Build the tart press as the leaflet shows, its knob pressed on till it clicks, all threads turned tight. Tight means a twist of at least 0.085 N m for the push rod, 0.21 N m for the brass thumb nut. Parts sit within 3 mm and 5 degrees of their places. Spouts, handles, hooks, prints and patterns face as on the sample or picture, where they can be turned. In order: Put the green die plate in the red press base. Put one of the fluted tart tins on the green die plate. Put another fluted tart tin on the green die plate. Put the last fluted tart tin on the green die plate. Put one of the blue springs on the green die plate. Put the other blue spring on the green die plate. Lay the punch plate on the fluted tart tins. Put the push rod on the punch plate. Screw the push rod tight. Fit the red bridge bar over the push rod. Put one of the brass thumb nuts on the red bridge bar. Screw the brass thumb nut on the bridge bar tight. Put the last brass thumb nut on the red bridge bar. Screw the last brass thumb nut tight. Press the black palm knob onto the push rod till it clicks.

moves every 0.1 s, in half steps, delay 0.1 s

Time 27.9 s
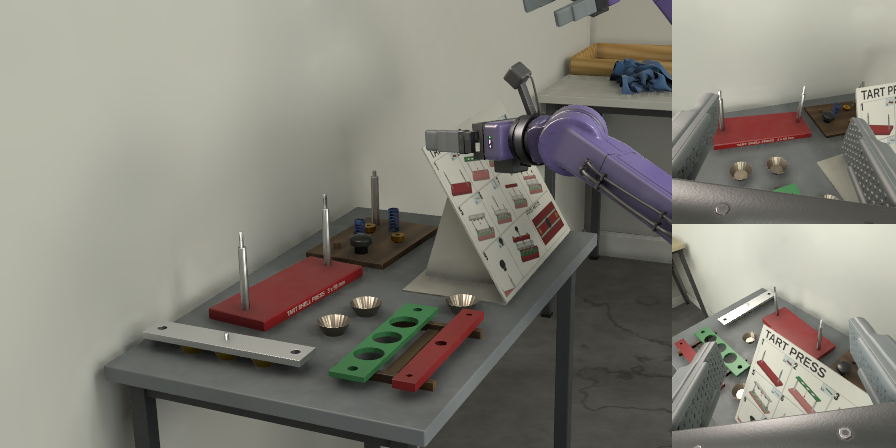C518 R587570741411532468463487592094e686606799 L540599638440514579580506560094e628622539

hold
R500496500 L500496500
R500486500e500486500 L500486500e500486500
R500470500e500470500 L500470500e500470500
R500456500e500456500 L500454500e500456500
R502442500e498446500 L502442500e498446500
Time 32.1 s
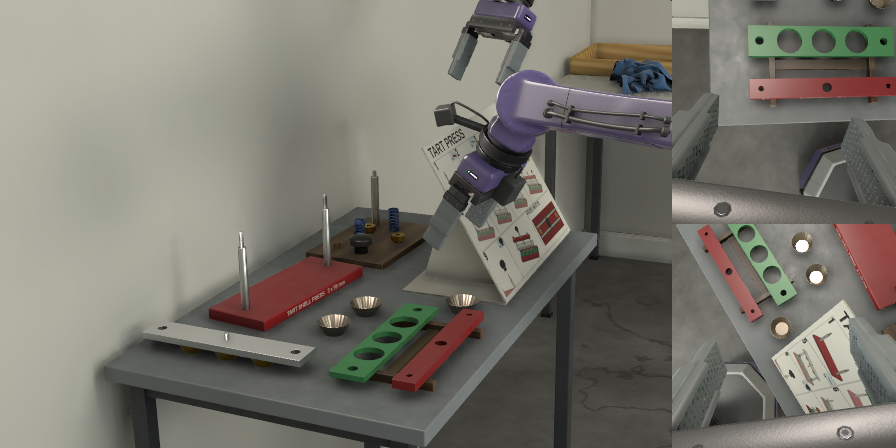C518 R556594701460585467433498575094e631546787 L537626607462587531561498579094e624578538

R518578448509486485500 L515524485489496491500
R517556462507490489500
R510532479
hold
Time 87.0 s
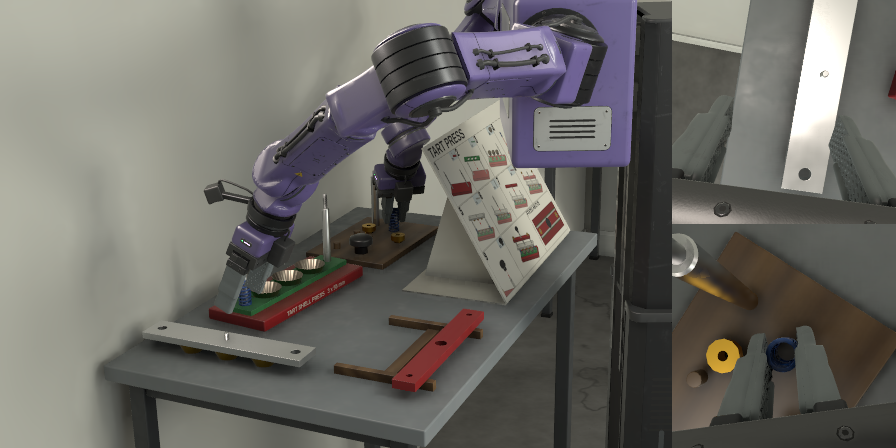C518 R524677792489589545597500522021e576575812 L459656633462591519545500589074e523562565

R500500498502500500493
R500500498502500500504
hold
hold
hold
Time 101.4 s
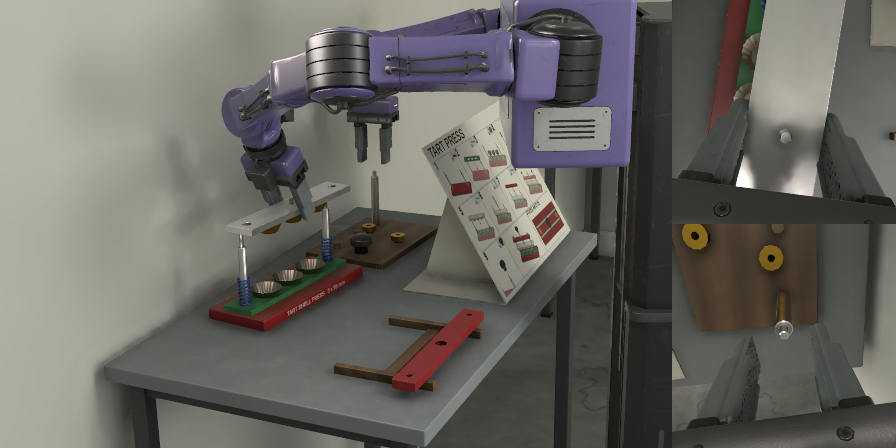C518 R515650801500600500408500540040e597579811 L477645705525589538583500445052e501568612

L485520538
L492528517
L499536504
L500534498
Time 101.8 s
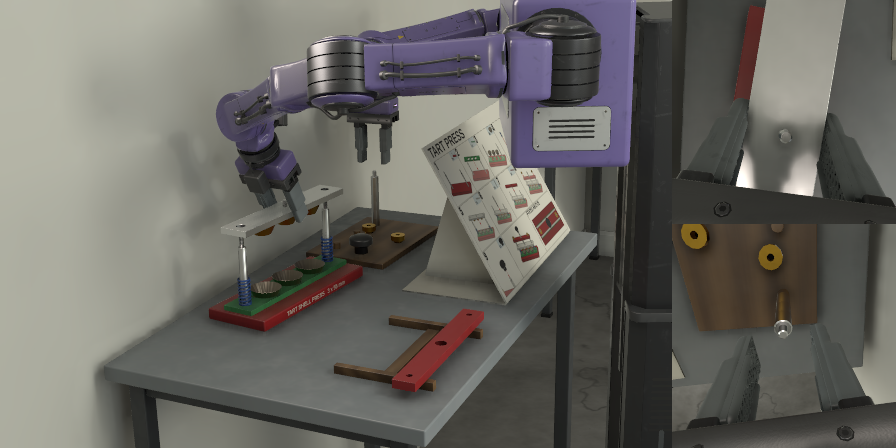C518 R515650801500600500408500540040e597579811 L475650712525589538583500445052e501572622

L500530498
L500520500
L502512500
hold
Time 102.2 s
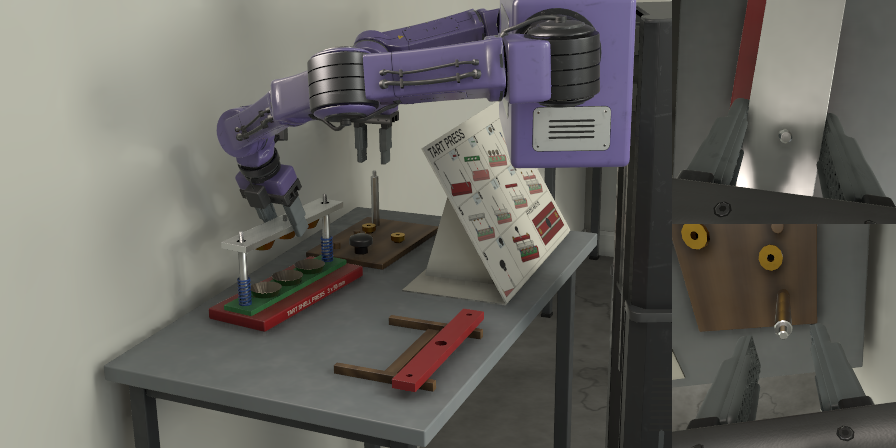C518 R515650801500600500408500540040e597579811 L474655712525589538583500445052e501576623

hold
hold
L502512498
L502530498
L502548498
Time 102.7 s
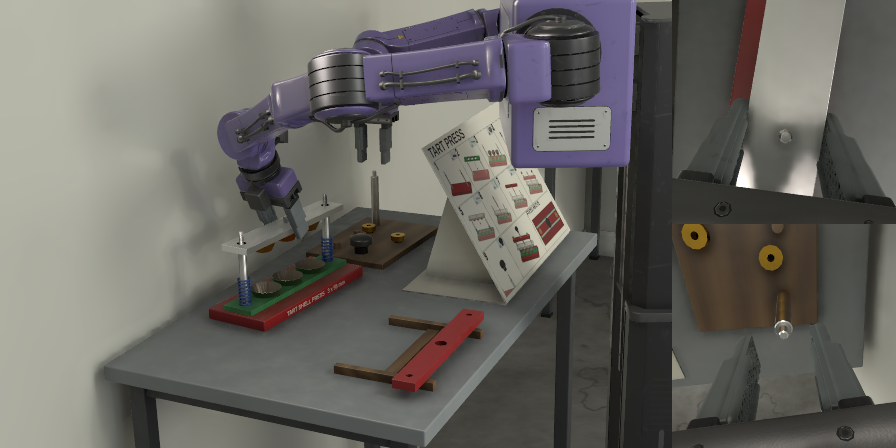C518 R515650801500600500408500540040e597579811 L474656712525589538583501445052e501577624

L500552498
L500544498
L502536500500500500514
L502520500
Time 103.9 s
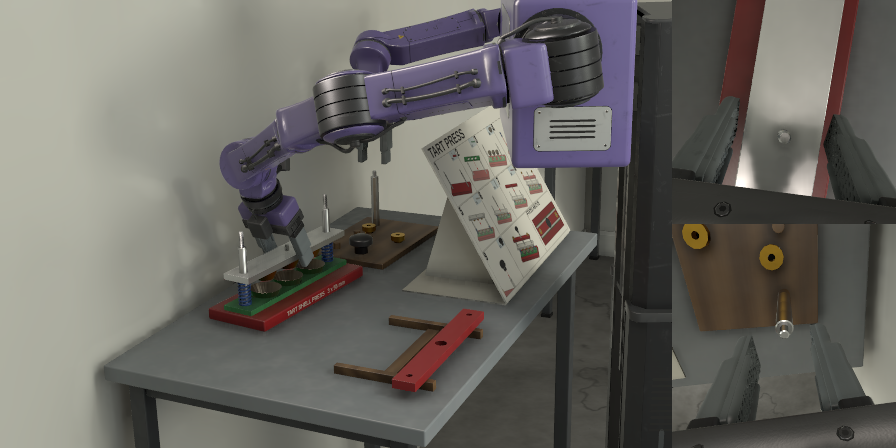C518 R515650801500600500408500540040e597579811 L475668712525589538583500445066e503585627

R500548500 L504442497500494500500e491452477
R500556500 L513430492500488500500e489440463
R500556500 L532428482498482500500e491432445
R502552500 L554436466498476500500
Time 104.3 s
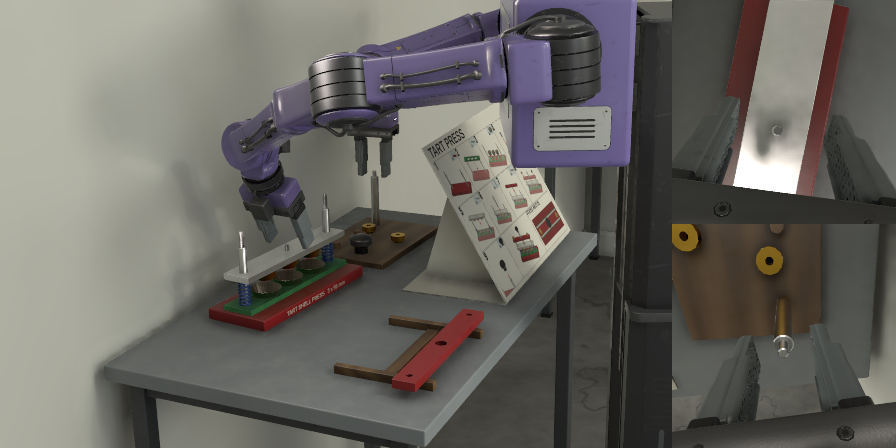C518 R515657801500600500408500540040e595578811 L475660711523589539585501447066e501578623

R502542498 L580452453498472500500
R502532498 L599468442498468500488
R500518498 L610482435498468498500
R500508500500500500460 L612492434498466498500
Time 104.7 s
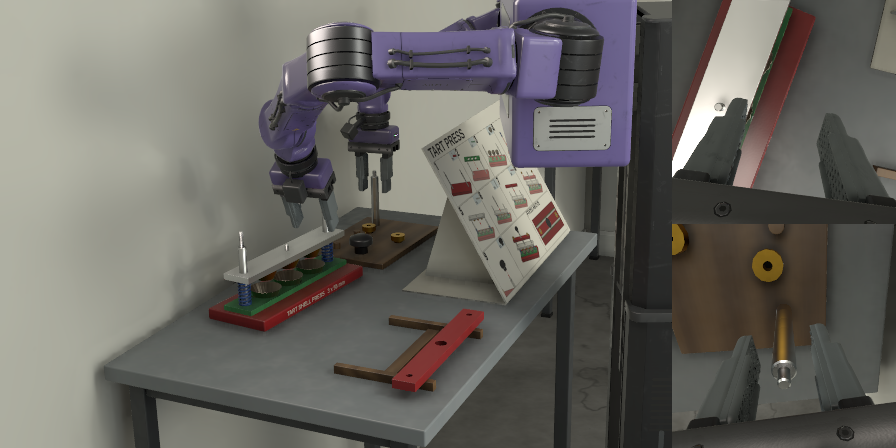C518 R515665801500600500409500540040e592577811 L489651703515590541593501464054e501566609

L612502434498466498500
L612508434498466498500
L607514437498468498500
L597518443498470498500
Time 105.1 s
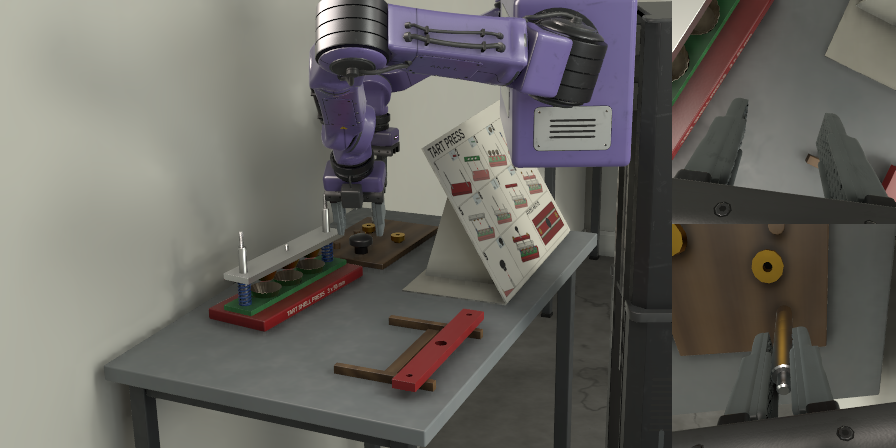C518 R515666801500600500408500540015e591577812 L508651691506590543599501484054e504555599

L575524456498476498500
L551526471500482498500
L524520487500490500500
L509510495
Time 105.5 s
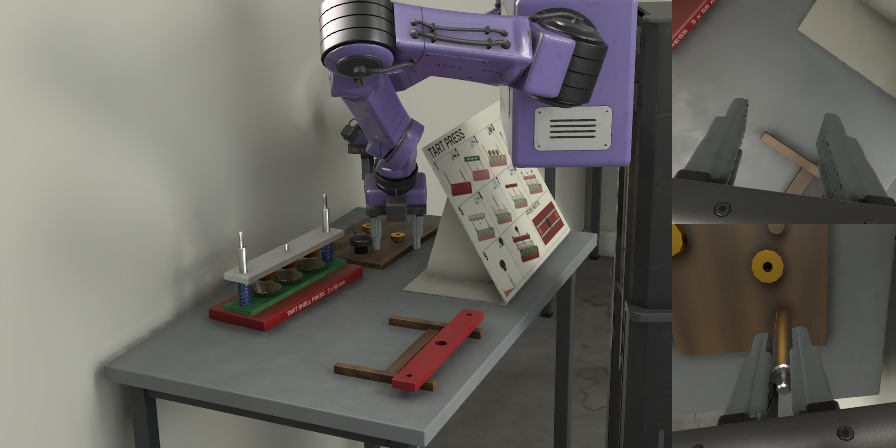C518 R515666801500600500408500540015e591577812 L521655684501590543600500497054e506555595

hold
hold
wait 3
L498502498
hold
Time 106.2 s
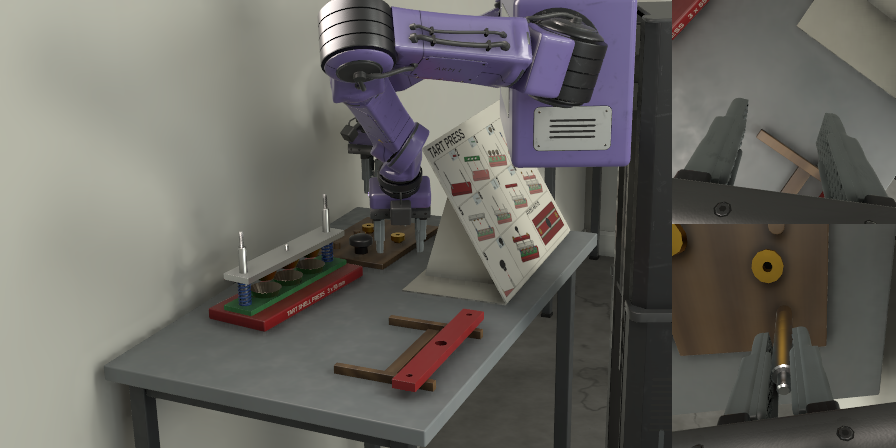C518 R515666801500600500408500540015e591577812 L522655684500591542600500498054e506556594

hold
hold
R500484500
R498466498500498500500
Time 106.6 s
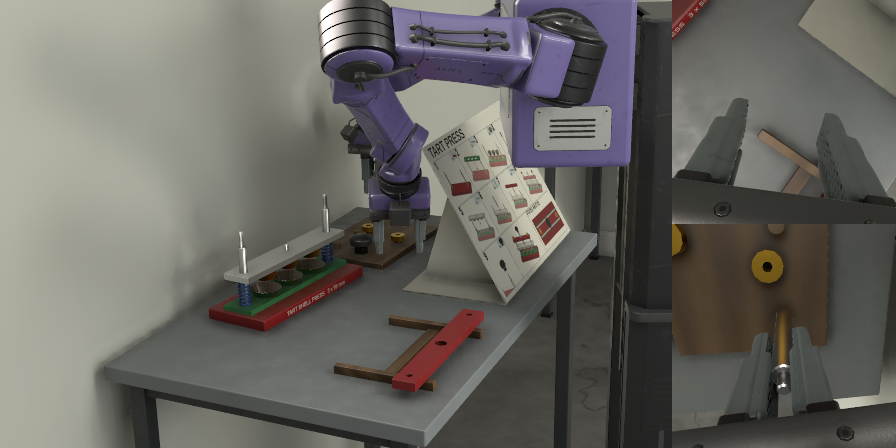C518 R515666801500600500408500540015e591577812 L521656684500591542600500498054e506557594

R490452489500490500500 L500500500
R480448474500478500500 L500500500
R459450451500462500500
R438450428500448500500
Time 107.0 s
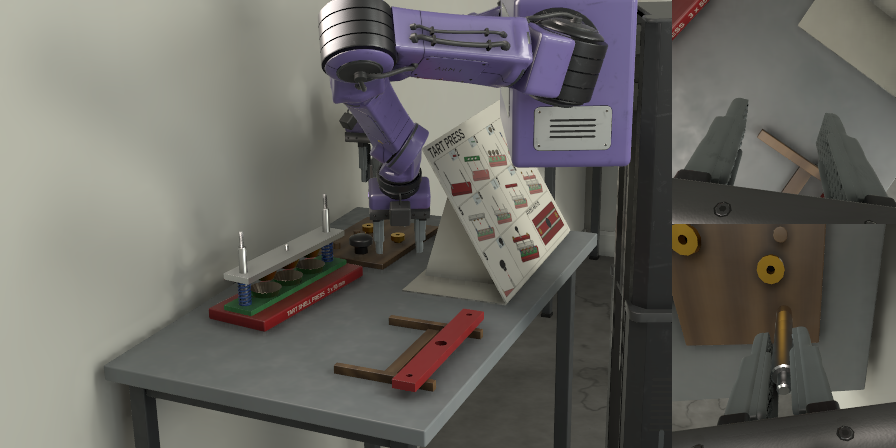C518 R513658799500600500406500533015e592577811 L521656684500591542600500498054e506557594

R419454406500436500500
R411456393500430500500
R412460385500428500500
R417460380498428500500
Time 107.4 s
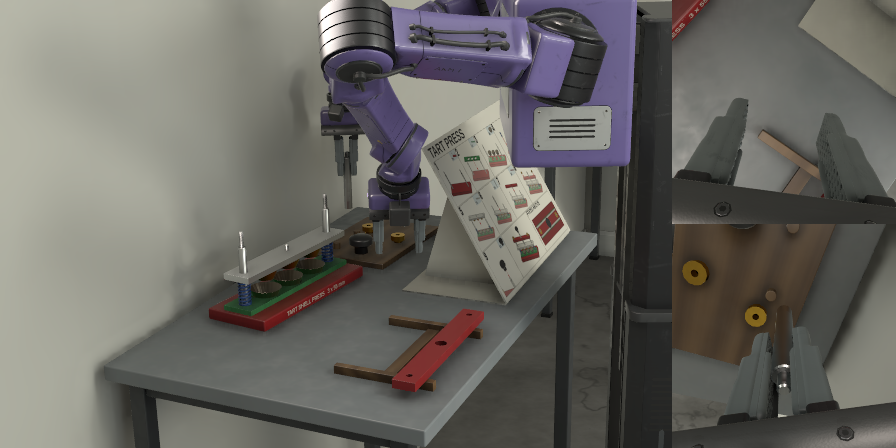C518 R499651783500600500400500496015e576569812 L521656684500591542600500498054e506557594

R423460375498428500500e377456458
R428460370498428500500e386462451
R437462365498426500500
R445460362498426502500
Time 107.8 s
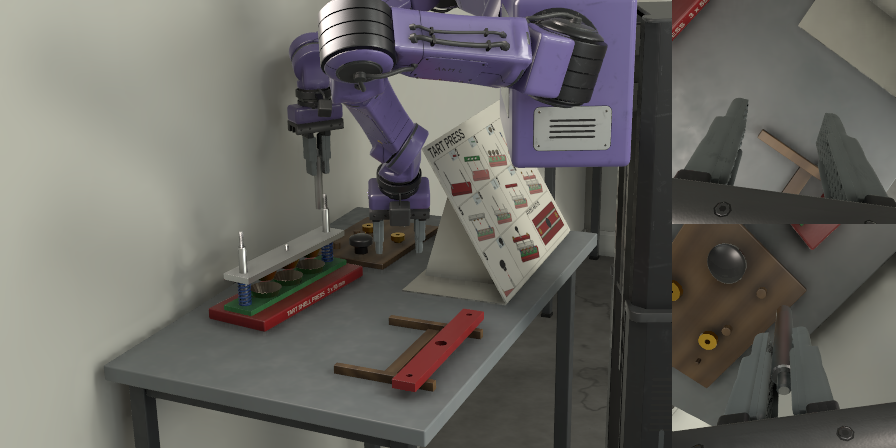C518 R486644761501600500411501454015e554561805 L521656684500591542600500498054e506557594

R455460359498426502500
R462460356500428500500
R470462355500428500500
R477466356500428500500
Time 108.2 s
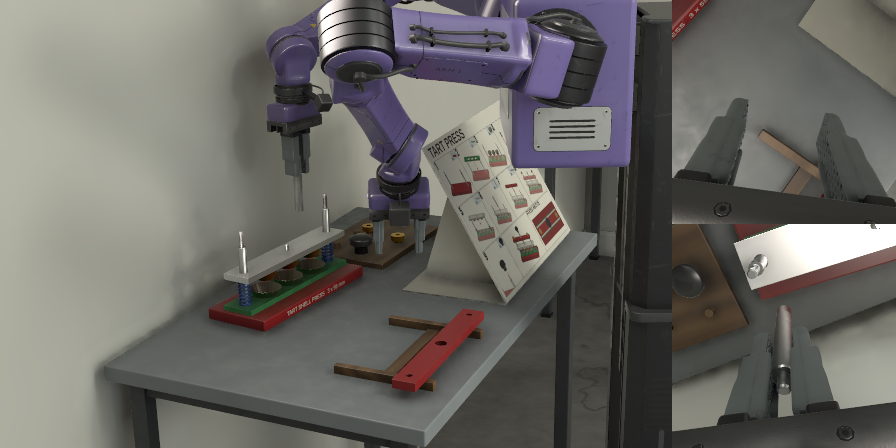C518 R478637737501600500440501420015e537555793 L521656684500591542600500498054e506557594

R482476369498434500500
R485486387498444500500
R489500419498458500500
R493512448498470502500
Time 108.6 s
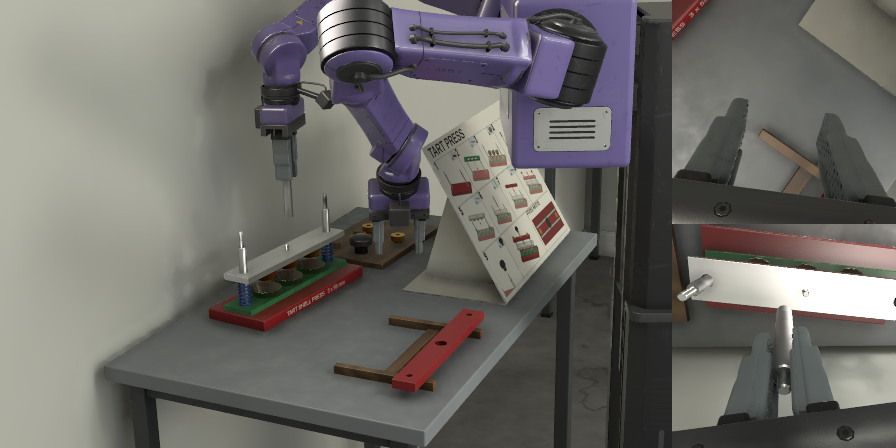C518 R475634715501600501474501403015e525552778 L521656684500591542600500498054e506557594

R497512476
R499508490
R500502498500498500500
hold
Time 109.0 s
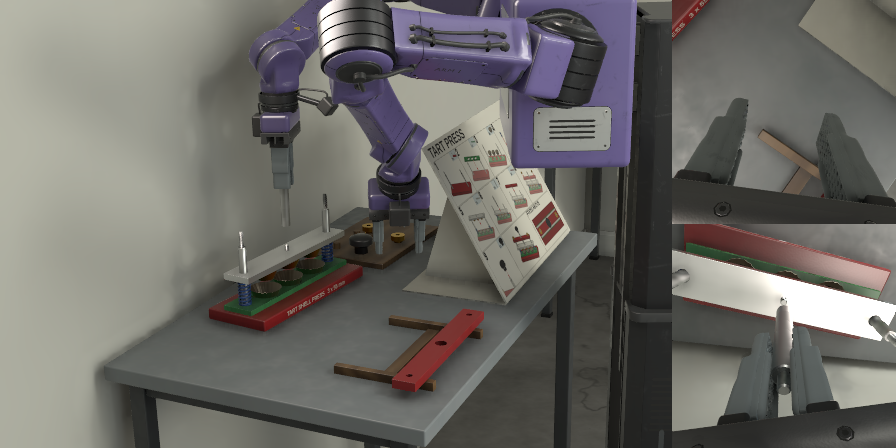C518 R474636710500600500484500401015e522553773 L521656684500591542600500498054e506557594

hold
hold
R500512502
R502526502
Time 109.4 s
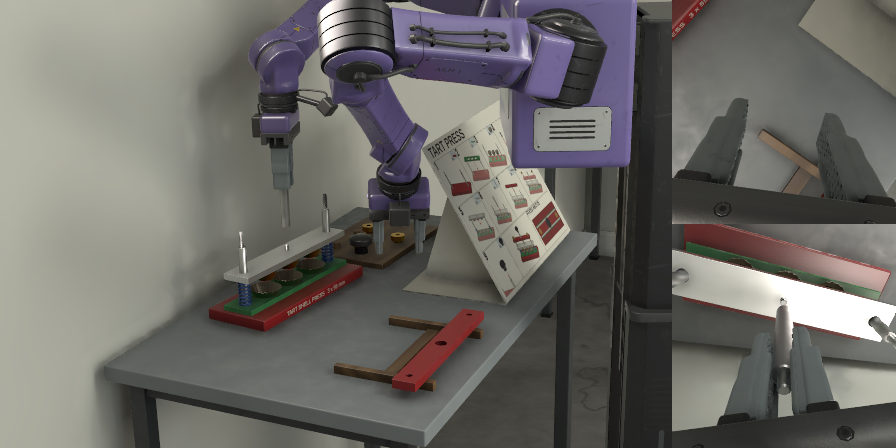C518 R474636710500600500484500401015e521553773 L521656684500591542600500498054e506557594

R502538502
R500538500
R500532500
R500524500
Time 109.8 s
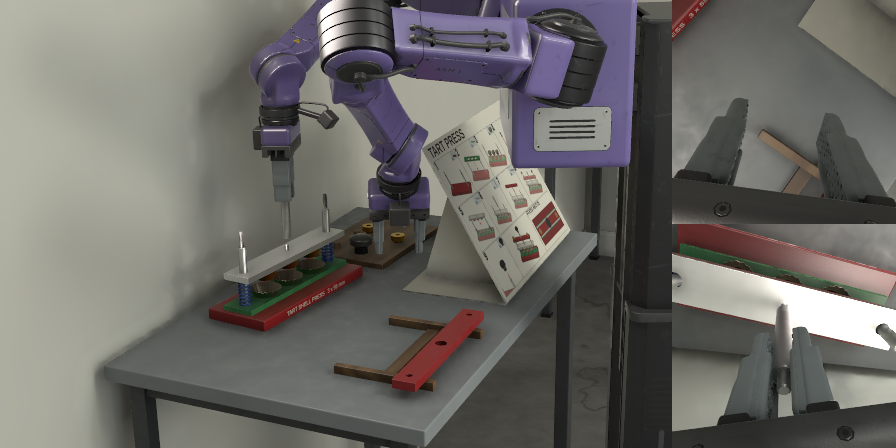C518 R474642710500600500484500401015e521555773 L521656684500591542600500498054e506557594

R500518500
R500516500
R500512500
hold
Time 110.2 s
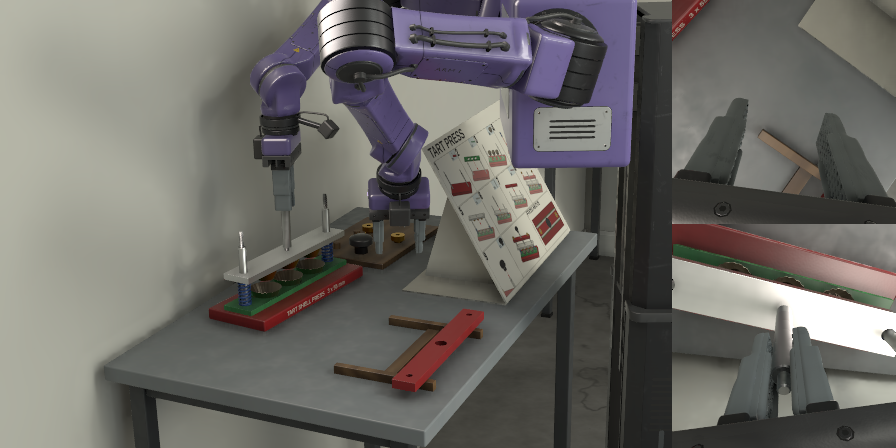C518 R474646710500600500484500401015e520557772 L521656684500591542600500498054e506557594

R500500500
hold
hold
R500500500500546500500
R500500500500592500500
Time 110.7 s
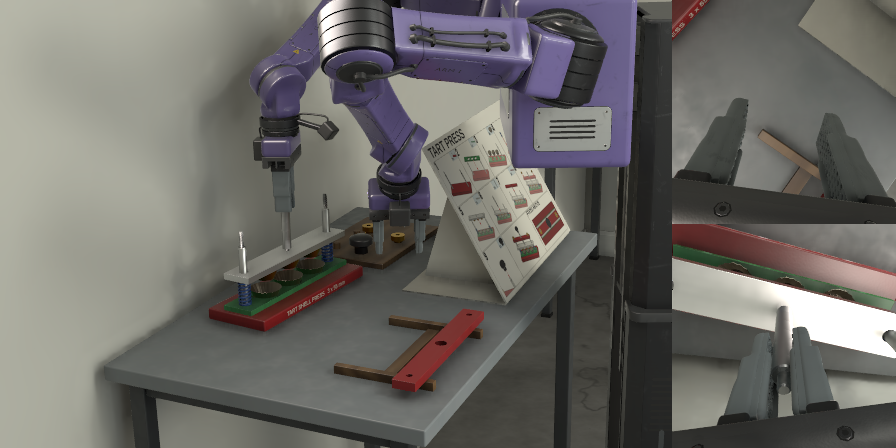C518 R474646710500600500483500401015e520558772 L521656684500591542600500498054e506557594

R500500500500626500500e501518508
R500500500500634500500
R500500500500636500500
R500500500500636500500
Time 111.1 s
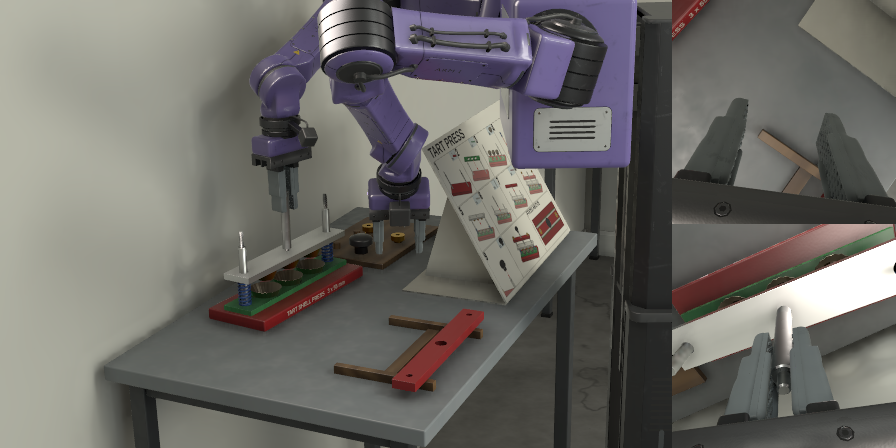C518 R474646710500600500422500437015e520560773 L521656684500591542600500498054e506557594

R502500500500636500500
R502500500500636500500
R500500500500636500500
R500500500500636500500
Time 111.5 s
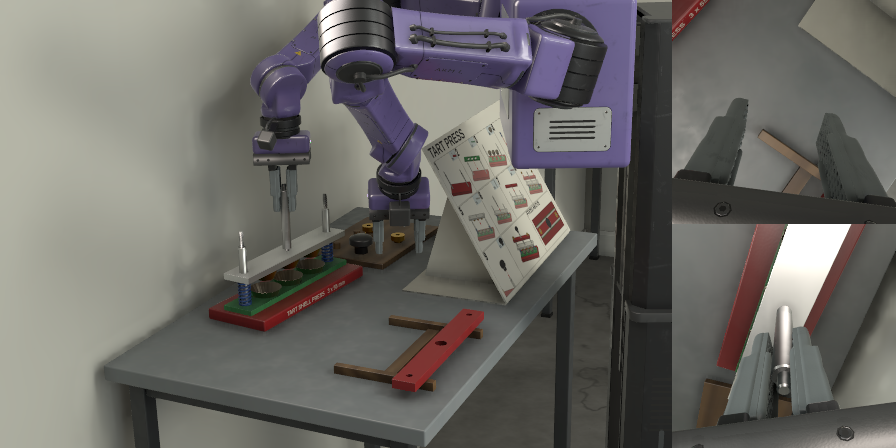C518 R474646710500600500401500514015e520562774 L521656684500591542600500498054e506557594

R500500500500636500500
R502500500500638500500
R502500500500638498500
R502500500500636498500
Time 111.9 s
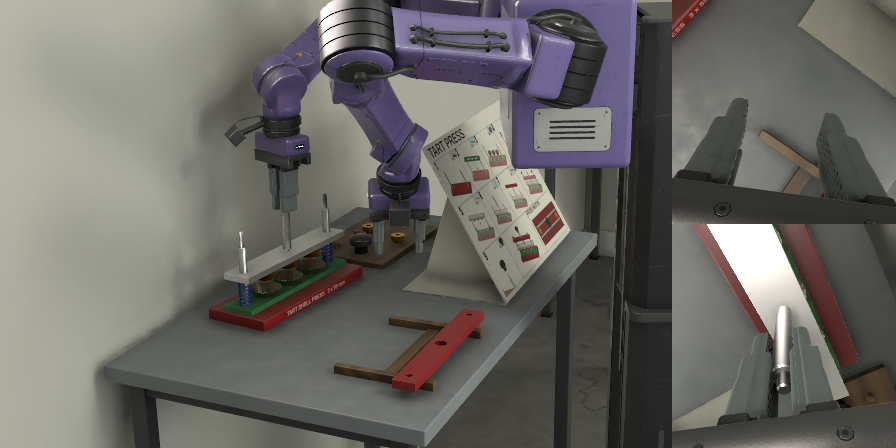C518 R474646710499600500443500582015e520565775 L521656684500591542600500498054e506557594

R502500500500636498500e503522508
R502500500500636498500
R502500500500636498500
R502500500500636498500
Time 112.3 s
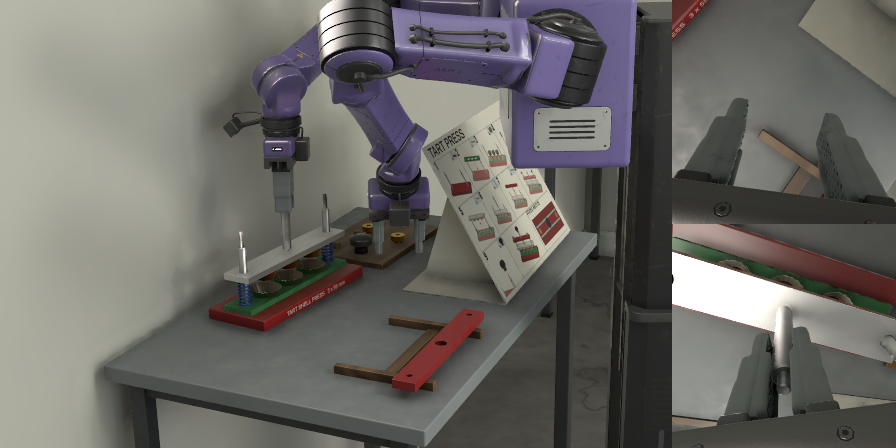C518 R474646710499600500511500599015e521568776 L521656684500591542600500498054e506557594

R502500500498636500500
R502500500498638500500
R502500500498636498500
R500500500498636498500
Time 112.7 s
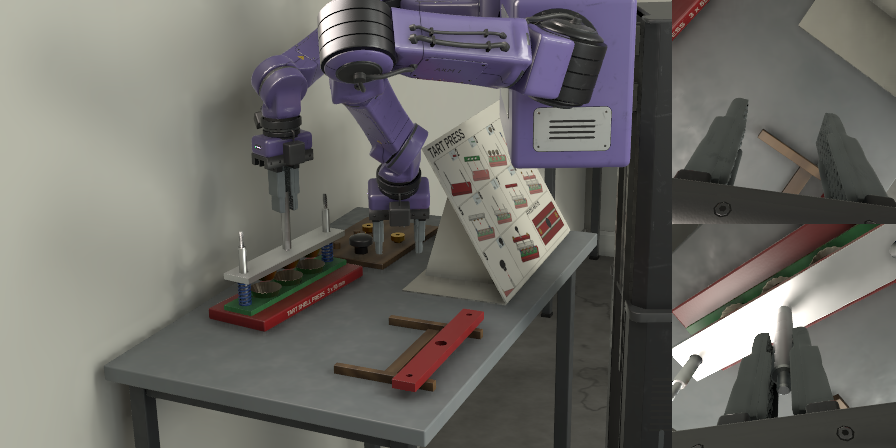C518 R474646710499600501580500560015e521571777 L521656684500591542600500498054e506557594

R500500500498636500500e505530505
R502500500498636500500
R502500500498636500500
R500500500498630500500
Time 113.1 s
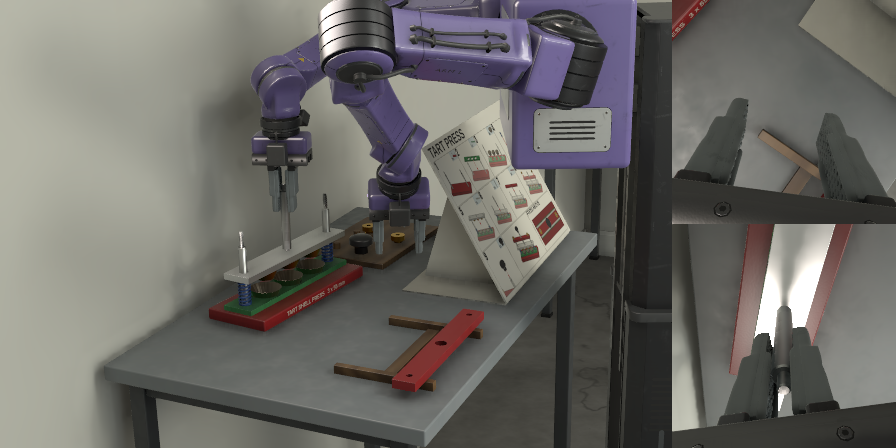C518 R474646710500600501596500472015e522576777 L521656684500591542600500498054e506557594

R500500500498592500500
hold
hold
hold
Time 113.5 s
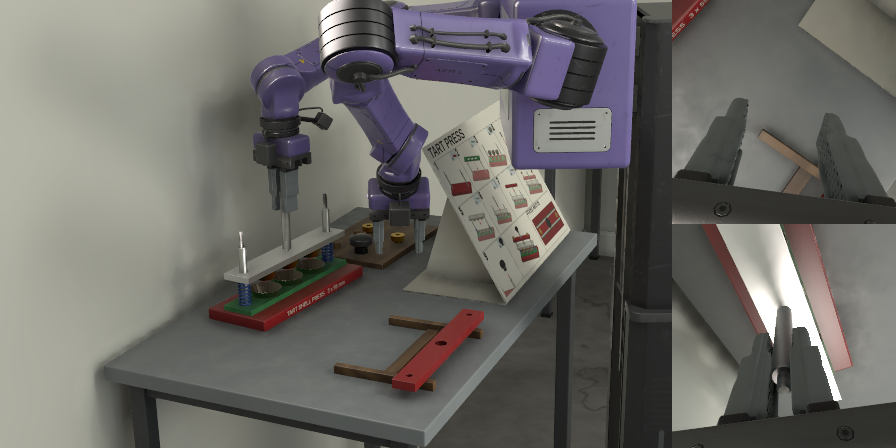C518 R474646710500600501571500429015e522579778 L521656684500591542600500498054e506557594

hold
R500500500500456500510
R500500500500410500508
R500500500498376500500
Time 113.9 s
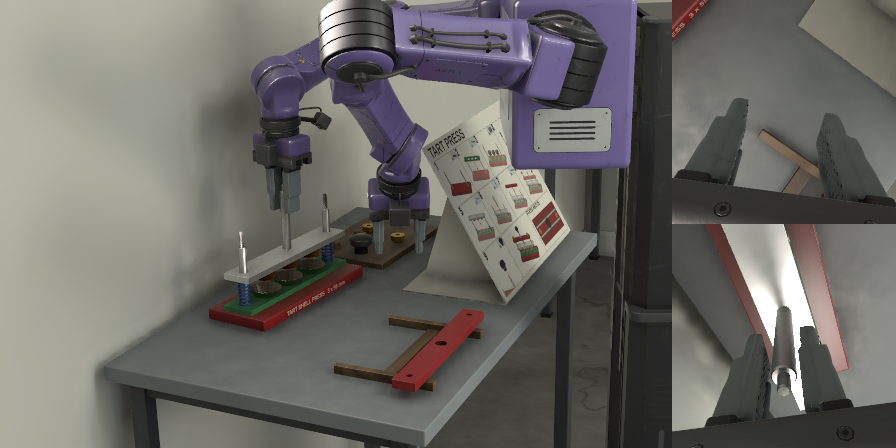C518 R474646710500600501579500439025e522579777 L521656684500591542600500498054e506557594

R502500500498366500500
R502500500500364500500
R500500500500364500500
R500500500500364500500
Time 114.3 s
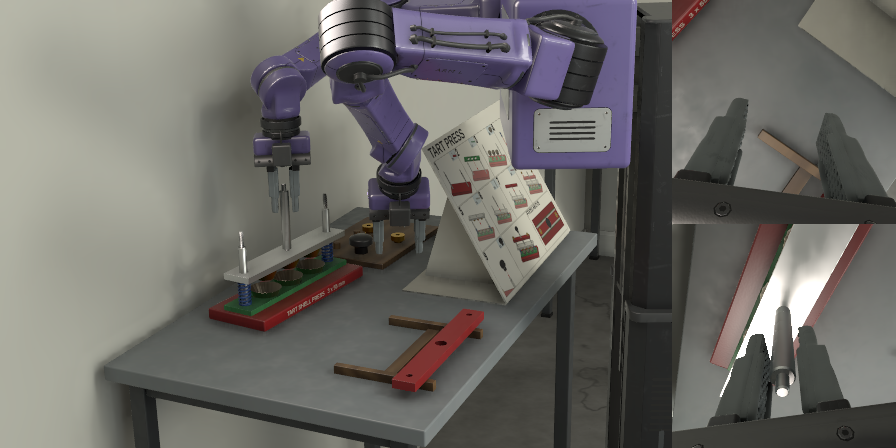C518 R474646710500600500599500514023e522574777 L521656684500591542600500498054e506557594

R500500500500364500500
R500500500500364500500
R500498500500364500500
R500500500500364500500
